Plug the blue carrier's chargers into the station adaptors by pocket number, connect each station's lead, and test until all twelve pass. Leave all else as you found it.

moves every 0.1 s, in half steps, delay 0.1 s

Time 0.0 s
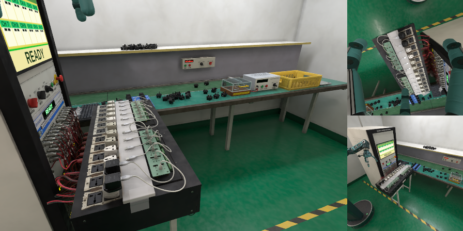C524 R450491341500600500415500553148t500416653i573542653m427542653e412452291

hold
R500498507503498498500t500506500i495497500m505497500
R499496517508496497500t500512500i490494500m510494500
R496500527510494496500i490494500m510494500e496530512
R492512536511492495500t500509500i491495500m509495500e494550520
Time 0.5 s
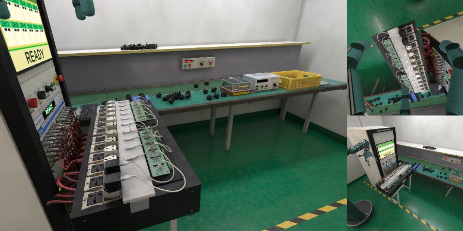C524 R449490344502600504414499551131t500426653i564537653m436537653e411453292

R484532546511490495500t500506500i491495500m509495500
R473550550511486495500t500505500i491495500m509495500
R460570549510484496500t500505500i491495500m509495500
R450586544508484497500t500507500i491495500m509495500
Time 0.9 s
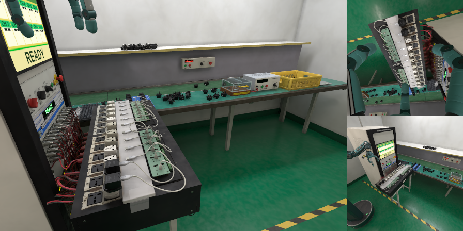C524 R444500354504599512409498542111t500433653i554531653m446531653e408470297

R439590539511482498500t500508500i490495500m510495500
R432588531515480498500t500508500i490494500m510494500
R429584522517478496500t500508500i490494500m510494500
R427580511518478495500t500508500i490494500m510494500
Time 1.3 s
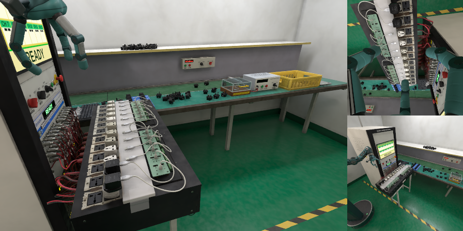C524 R430519361504597522404497529087t500443653i543525653m457525653e400496298

R424576496518478495500t500508500i490495500m510494500
R423572483518478495500t500508500i495497500m505497500
R424568470519478497500t500511500i496498500m504498500
R427562456519478497500t500512500
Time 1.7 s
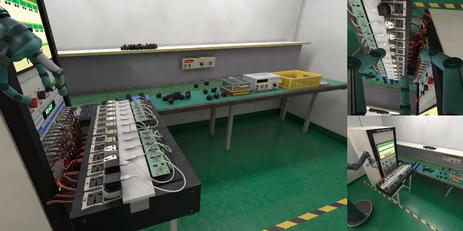C524 R414535359503593536401498512068t500453653i535520653m465520653e390523290

R429556441518478495500t500507499i488493497m512493497
R432548430518480495500t500502500i499500500m501500500
R441538426518482498500t500501500
R450528430515484498500i505503501m495503501
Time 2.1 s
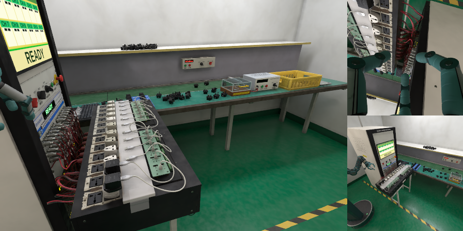C524 R400545345499587549400500497057t500460653i531518652m469518652e383544273

R466518443511486498500
R480512461506490498500t500501500
R490506480503496501500
R496502493
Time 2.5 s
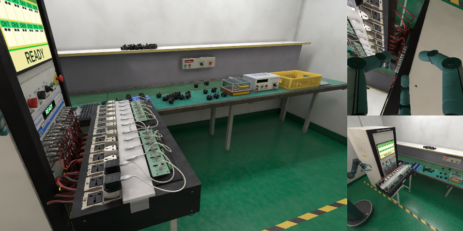C524 R394548336496584554400502490060t500462653i533519653m467519653e381552263

hold
hold
hold
B500500499
B500500495
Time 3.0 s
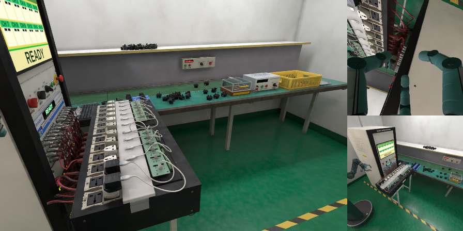C524 R394548336496584554400502491060t500462653i533519653m467519653e381552263

B500500488
B500500482
B500500477
R503500501 B500500471
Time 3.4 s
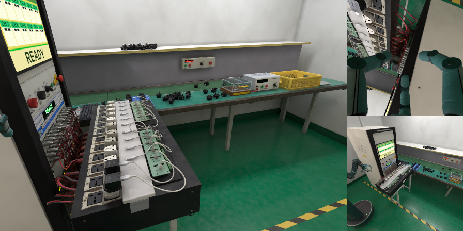C524 R400548336499584554400502495060t500462653i533519653m467519653e383552264

B500500466
B500500460
B500500456
B500500451
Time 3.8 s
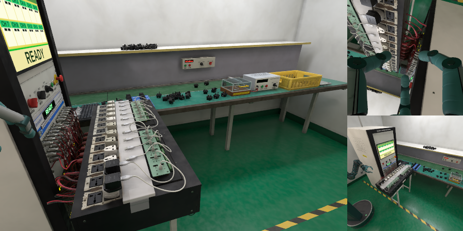C524 R416548336505584554400502507060t500462653i533519653m467519653e391552265

B500500446
B500500441
R502500499 B500500437
B500500434
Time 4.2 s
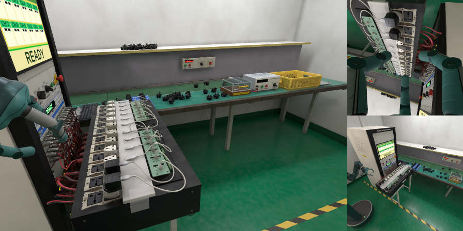C524 R438548331514584552403502523060t500462653i533519653m467519653e401552266

B500500430
B500500427
B500500423
B500500421
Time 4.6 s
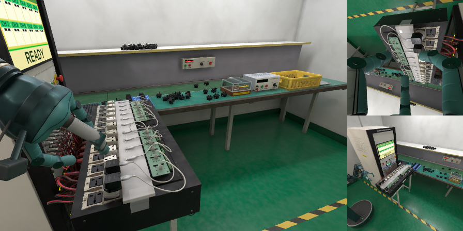C524 R464548320525584548410502544060t500462653i533519653m467519653e414552265

B500500418
B500500416
B500500414
B500500414
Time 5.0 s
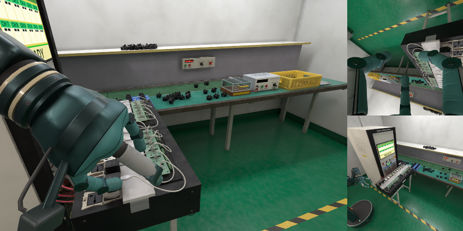C524 R490548301536584540423502564060t500462653i533519653m467519653e428552259

B500500412
B500500412
B500500411
B500500411
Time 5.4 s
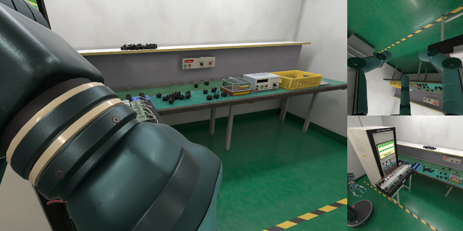C524 R512548275545584530443502582060t500462653i533519653m467519653e441552250

B500500411
B500500413
B500500415
B500500416
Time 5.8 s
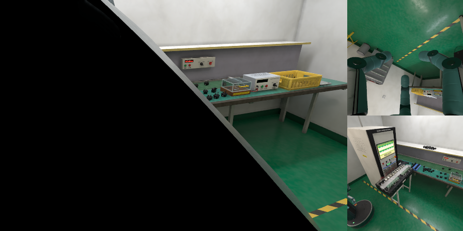C524 R526548244551584517465502594060t500462653i533519653m467519653e452552238

B500500418
B500500420
B500500424
B500500427
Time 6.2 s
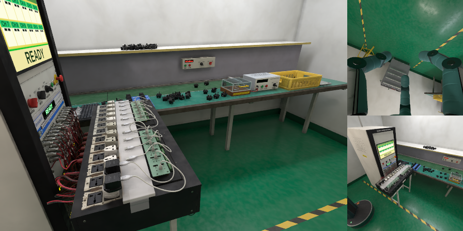C524 R532548213554584505488502599060t500462653i533519653m467519653e458552225

B500500431
B500500434
B500500438
B500500443
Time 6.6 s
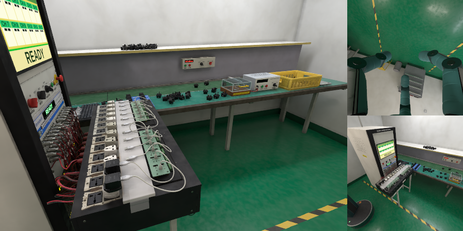C524 R531548187554584494508502600060t500462653i533519653m467519653e461552213

B500500447
B500500452
B500500457
B500500462
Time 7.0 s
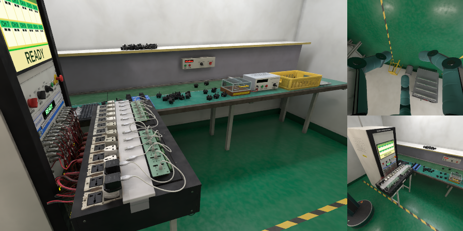C524 R527548169552584487522502597060t500462653i533519653m467519653e462552205

R501500502 B500500467
B500500473
B500500479
B500500484
